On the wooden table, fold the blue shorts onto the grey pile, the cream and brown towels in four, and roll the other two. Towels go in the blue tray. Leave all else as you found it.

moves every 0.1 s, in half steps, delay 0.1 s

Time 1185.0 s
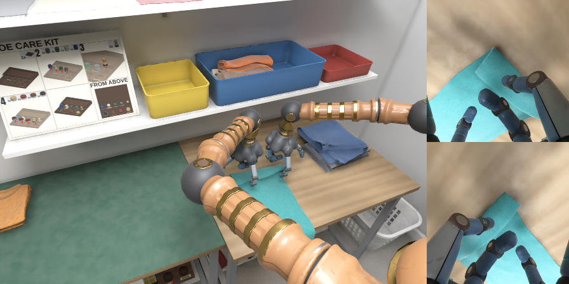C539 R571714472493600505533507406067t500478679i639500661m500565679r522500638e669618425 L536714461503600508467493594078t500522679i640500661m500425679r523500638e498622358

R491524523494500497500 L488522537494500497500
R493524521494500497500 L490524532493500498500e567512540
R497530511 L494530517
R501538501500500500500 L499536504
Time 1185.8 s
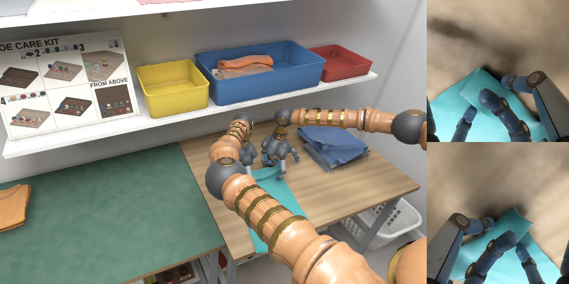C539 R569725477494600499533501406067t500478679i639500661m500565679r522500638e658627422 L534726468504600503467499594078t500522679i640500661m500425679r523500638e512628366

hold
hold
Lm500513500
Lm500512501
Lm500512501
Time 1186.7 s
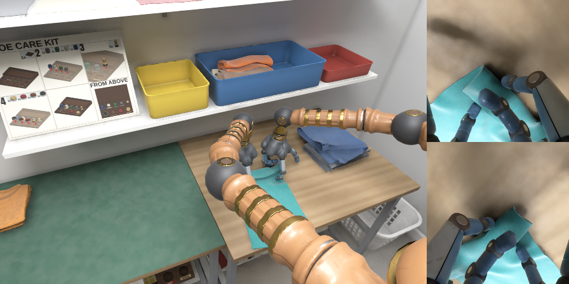C539 R569725477494600499533501406067t500478679i639500661m500565679r522500638e658627422 L534726468504600503467498594062t500522679i640500661m500441680r523500638e512628366

Lm500511499
hold
hold
hold
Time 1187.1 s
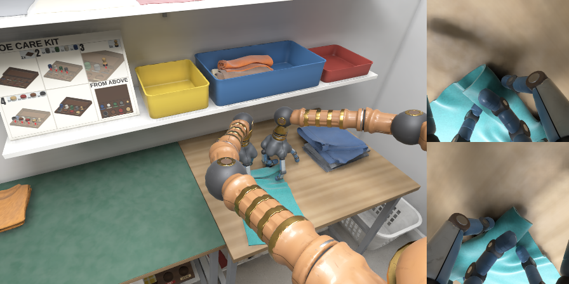C539 R569725477494600499533501406067t500478679i639500661m500565679r522500638e658627422 L534726468504600503467498594051t500522679i640500661m500452679r523500638e512628366

Rm500490500
hold
Rm500490500
Rm500490500
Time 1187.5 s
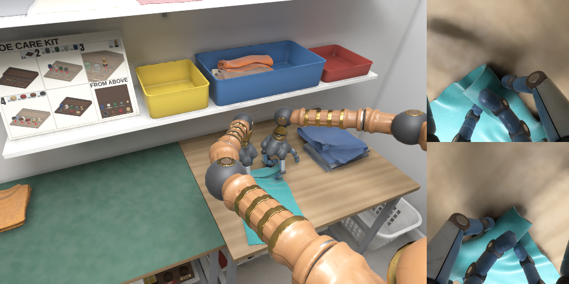C539 R569725477494600499533501406060t500478679i639500661m500557679r522500638e658627422 L534726468504600503467498594049t500522679i640500661m500454679r523500638e512628366

Rm500490500
Rm500491500
hold
hold
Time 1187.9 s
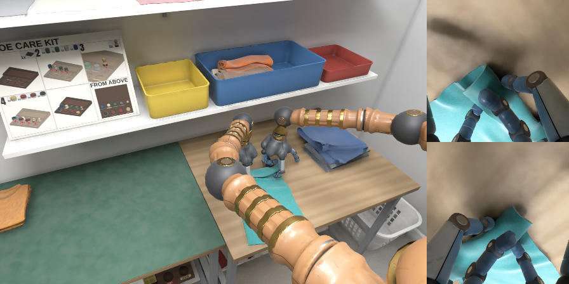C539 R569725477494600499533501406049t500478679i639500661m500547679r522500638e658627422 L534726468504600503467498594049t500522679i640500661m500454679r523500638e512628366

hold
Lm500487502
hold
Lm500487501
Lm500488500
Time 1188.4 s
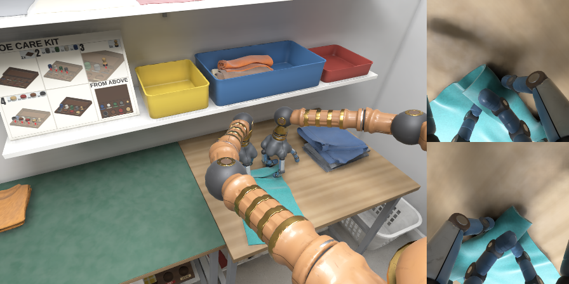C539 R569725477494600499533501406048t500478679i639500661m500545679r522500638e658627422 L534726468504600503467498594056t500522679i640500661m500447680r523500638e512628366

Lm500488500
Lm500488500
Lm500488499
Lm500489499
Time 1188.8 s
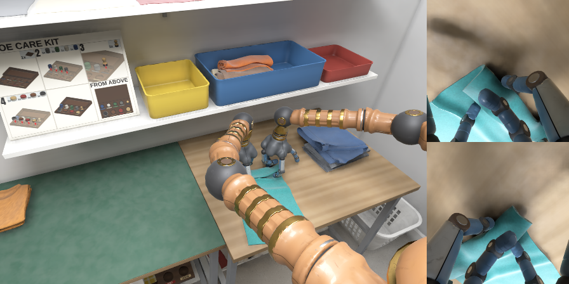C539 R569725477494600499533501406048t500478679i639500661m500545679r522500638e658627422 L534725468504600503467499594068t500522679i640500661m500435680r523500638e512628366

Lm500491499
hold
hold
Rm500510500
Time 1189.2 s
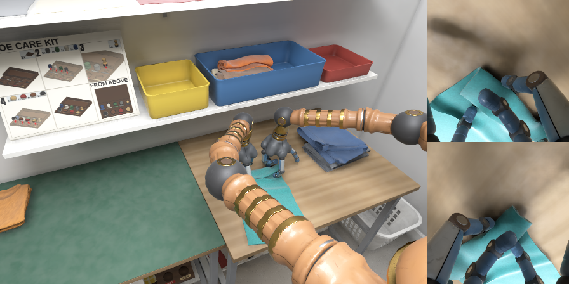C539 R569725477494600499533501406048t500478679i639500661m500545679r522500638e658627422 L534726468504600503467498594079t500522679i640500661m500424679r523500638e512628366

hold
Rm500510500
Rm500511500
hold
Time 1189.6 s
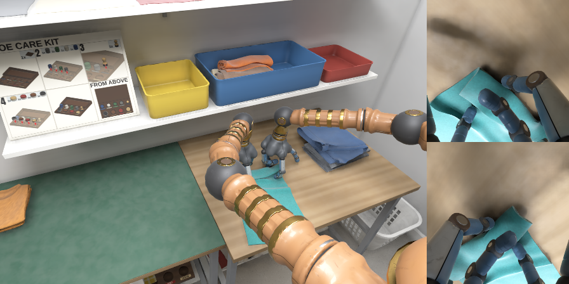C539 R569725477494600499533501406058t500478679i639500661m500555679r522500638e658627422 L534726468504600503467498594079t500522679i640500661m500424679r523500638e512628366

hold
hold
hold
hold
R500498497499500499500 L503496497499500499500
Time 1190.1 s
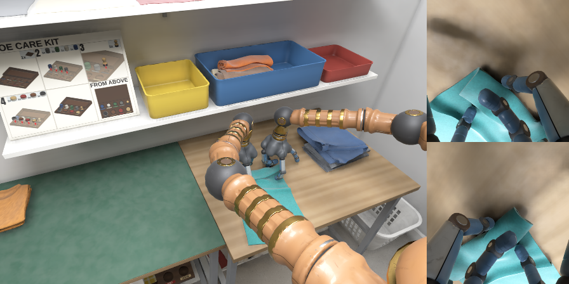C539 R569725477494600499533501406064t500478679i639500661m500562679r522500638e658627422 L534726468504600503467498594080t500522679i640500661m500424679r523500638e512628366

R500496497 L503496497496500499500
R500496497497500500500
hold
R503498497
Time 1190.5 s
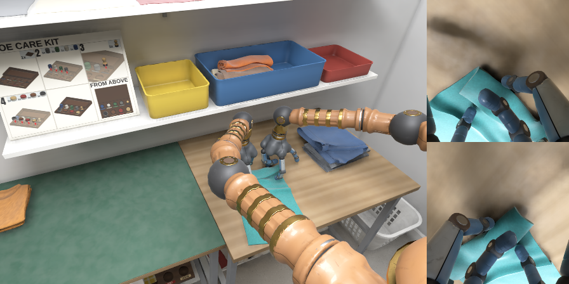C539 R569725477495600498533499406065t500478679i639500661m500562679r522500638e657627422 L534725468505600501467501594080t500522679i640500661m500423679r523500638e514628367

hold
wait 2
Lm500515500
hold
Lm500514500
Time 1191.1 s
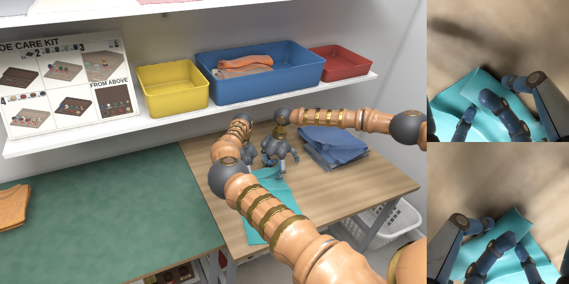C539 R569725477495600498533499406065t500478679i639500661m500562679r522500638e657627422 L534725468505600501467500594078t500522679i640500661m500425679r523500638e514628367

Lm500512500
hold
hold
hold
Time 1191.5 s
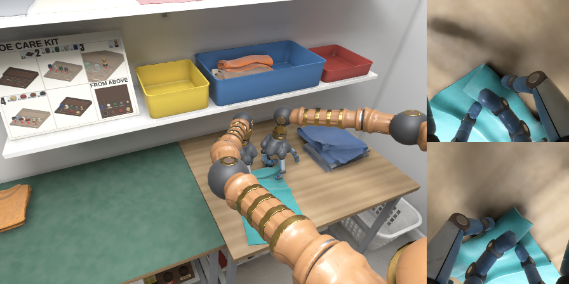C539 R569725477495600498533499406065t500478679i639500661m500562679r522500638e657627422 L534725468505600501467500594061t500522679i640500661m500442679r523500638e514628367

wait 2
Rm500489500
hold
Rm500489500
Rm500492500
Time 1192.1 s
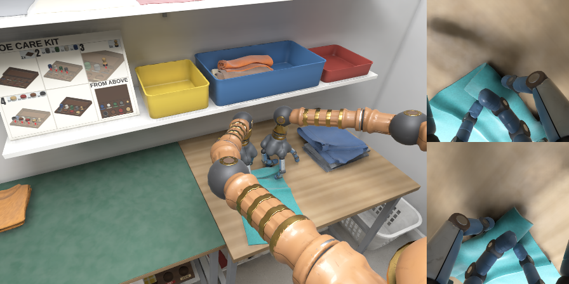C539 R569725477495600498533499406057t500478679i639500661m500555679r522500638e657627422 L534725468505600501467500594059t500522679i640500661m500444679r523500638e514628367

hold
hold
hold
hold
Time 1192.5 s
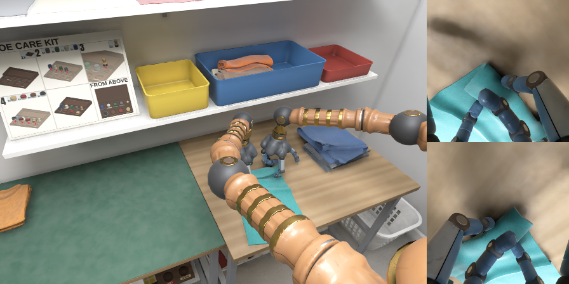C539 R569725477495600498533499406050t500478679i639500661m500547679r522500638e657627422 L534725468505600501467500594059t500522679i640500661m500444679r523500638e514628367

hold
L500496497
L500494497
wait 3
Lm500509501
hold
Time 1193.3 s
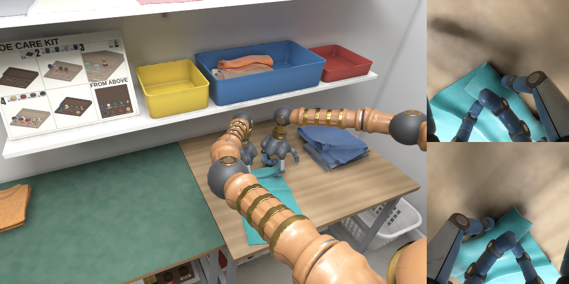C539 R569725477495600498533499406050t500478679i639500661m500547679r522500638e657627422 L534725468505600501467500594059t500522679i640500661m500444679r523500638e513628367

Lm500509501
Lm500511499
Lm500510499
hold
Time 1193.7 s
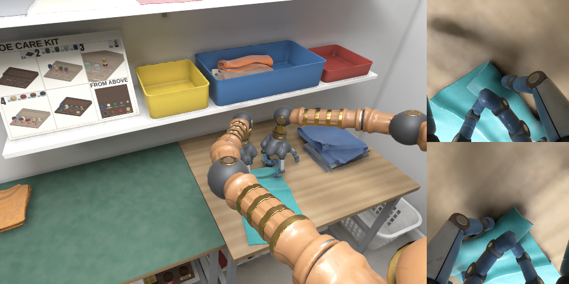C539 R569725477495600498533499406050t500478679i639500661m500547679r522500638e657627422 L534725468505600501467500594048t500522679i640500661m500455680r523500638e513628367

hold
hold
hold
Rm500493501
hold
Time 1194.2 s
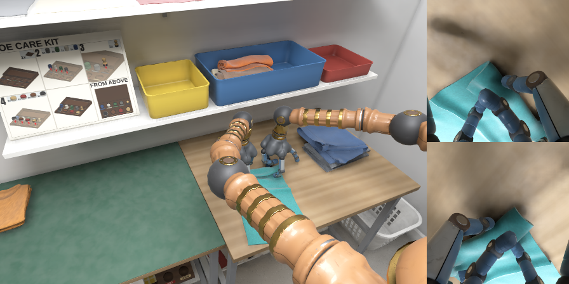C539 R569725477495600498533499406050t500478679i639500661m500547679r522500638e657627422 L534725468505600501467500594041t500522679i640500661m500462679r523500638e513628367

Rm500492501
Rm500490499
Rm500491499
hold
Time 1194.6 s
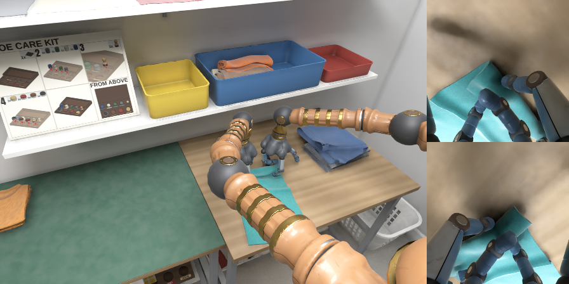C539 R569725477495600498533499406039t500478679i639500661m500537680r522500638e657627422 L534725468505600501467500594041t500522679i640500661m500462679r523500638e513628367

hold
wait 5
L500500497m500507501
hold
Lm501507501
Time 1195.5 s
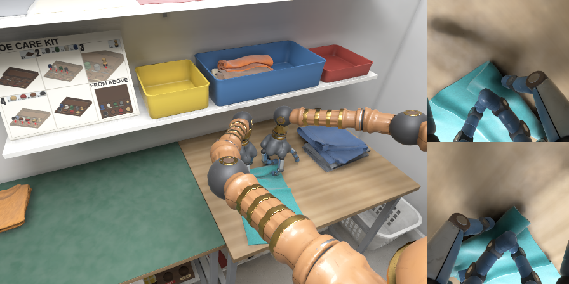C539 R569725477495600498533499406035t500478679i639500661m500532679r522500638e657627422 L534725468505600501467500594040t500522679i640500661m499463680r523500638e513628367

Lm501509499
hold
hold
hold
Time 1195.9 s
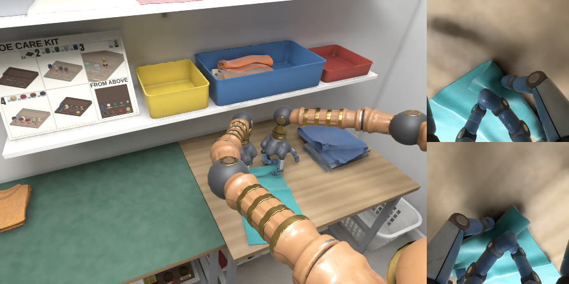C539 R569725477495600498533499406035t500478679i639500661m500532679r522500638e657627422 L534725468505600501467501594031t500522679i640500661m500473680r523500638e513628367

hold
hold
Rm500493500
hold
hold
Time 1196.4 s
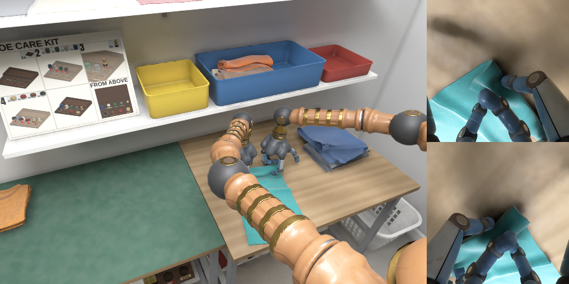C539 R569725477495600498533499406032t500478679i639500661m500529679r522500638e657627422 L534725468505600501467500594029t500522679i640500661m500475679r523500638e513628367

hold
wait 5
Lt500495501m500507500
hold
Lt500496500m500507499
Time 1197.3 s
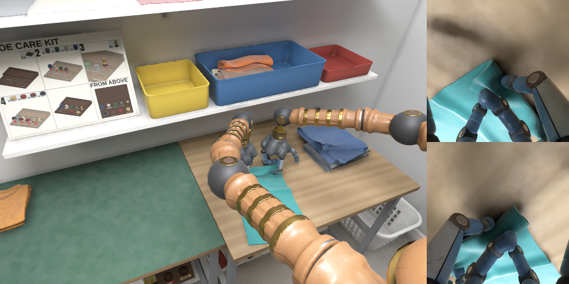C539 R569725477495600498533499406028t500478679i639500661m500525679r522500638e657627422 L534725468505600501467500594027t500522679i640500661m500475680r523500638e513628367

hold
hold
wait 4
Lt500482492m500514492
hold
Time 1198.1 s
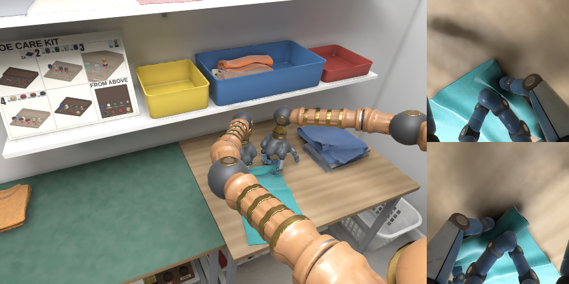C539 R569725477495600498533499406028t500478679i639500661m500525679r522500638e657627422 L534725468505600501467500594017t500518679i640500661m500482679r523500638e513628367

Lt500482492m500513493
Lt500485493m500513494
Lt500486492m500513494
hold
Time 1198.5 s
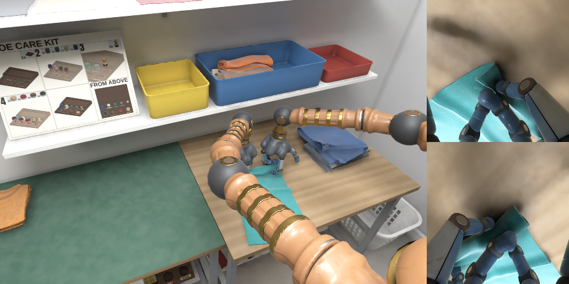C539 R569725477495600498533499406028t500478679i639500661m500525679r522500638e657627422 L534725468505600501467500594004t500508677i640500661m501484678r523500638e513628367

hold
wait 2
L503490494508500503500
L504484490516500504500
L506482489518500504500
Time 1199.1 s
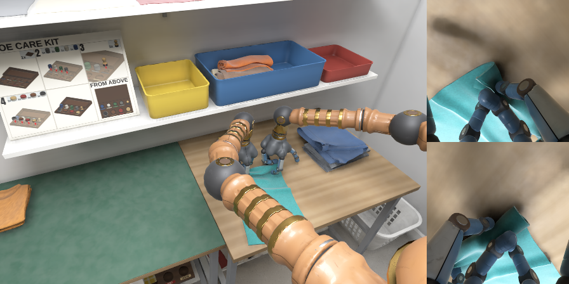C539 R569725477495600497533499406028t500478679i639500661m500525679r522500638e657627422 L534724468503600505467496594004t500508677i640500661m501484678r523500638e511628366

L504484490517500506500m499514493e468490481
L504490493m499514492e489490494
L504496496503500500500
hold
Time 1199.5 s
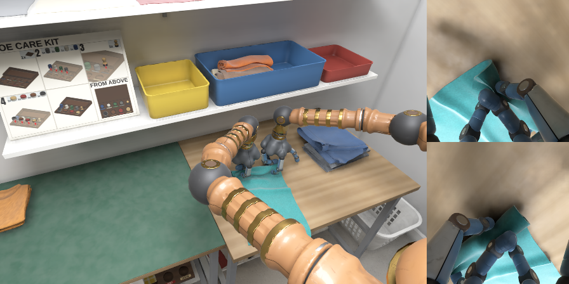C539 R569725477495600498533499406028t500478679i639500661m500525679r522500638e657627422 L535722467500599515468486594004t500507677i640500661m501485678r523500638e502625361

hold
L500492497513500504500
L501486496525500509500
L503482494530500510500
